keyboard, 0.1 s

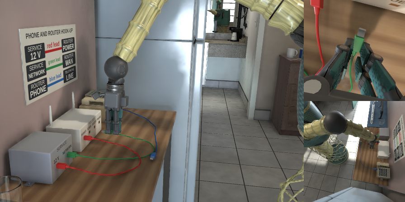R -135 430 1105, -5 100 -4, 23 5 97, 15. Base. Camera 490, 1 28 96, 100 -2 0

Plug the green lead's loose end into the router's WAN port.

> a10 s1 i1 q1 x15
